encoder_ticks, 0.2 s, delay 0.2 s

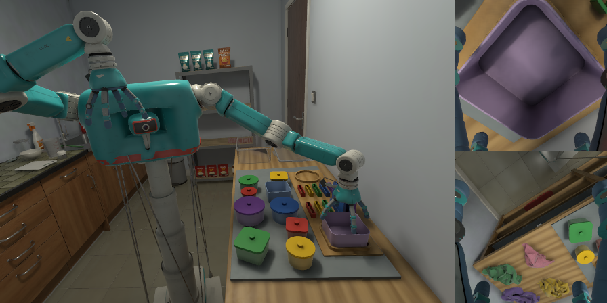R joints 102 24 -51 91 105 -112 3, 356 0 1386, 0 0 -100, 0 100 0, 126, tips 0 -73 123, 72 0 123, 0 72 123, -72 0 123. L joints 21 52 5 44 46 -84 -44, 379 686 951, 0 0 -100, -97 22 0, 126, tips 0 76 121, 75 0 122, 0 -75 122, -76 0 122. Torso joints 663. Base. Camera 1001 215 1485, -93 11 -34, 15 99 -9
3205,2323,1465,3086,3241,776,2087,126,0,-73,123,72,0,123,0,72,123,-72,0,123,2290,2638,2110,2552,2569,1096,1544,126,0,76,121,75,0,122,0,-75,122,-76,0,122,663,0,0,2048

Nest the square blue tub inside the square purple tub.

3205,2324,1466,3087,3241,776,2088,126,0,-73,123,72,0,123,0,72,123,-72,0,123,2063,2666,2211,2896,2634,983,1674,126,0,70,122,71,0,123,0,-70,123,-70,0,123,663,0,0,2048
